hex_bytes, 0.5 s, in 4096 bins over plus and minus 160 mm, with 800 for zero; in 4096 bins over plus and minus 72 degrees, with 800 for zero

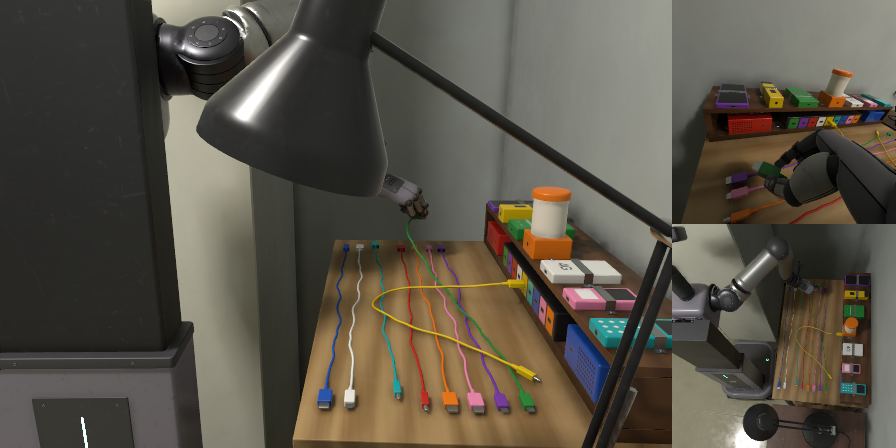R 166 298 1110, 43 80 42, 69 1 -72, 5, tips 13 27 104, 13 51 105, 6 37 55, -8 34 50. Base. Camera 392, 0 28 96, 100 1 0

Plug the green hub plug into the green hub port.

7AFBDE8DD6917FB9F1FFF7FD7DE80D7F78208158018087DF80080D7F4800800800
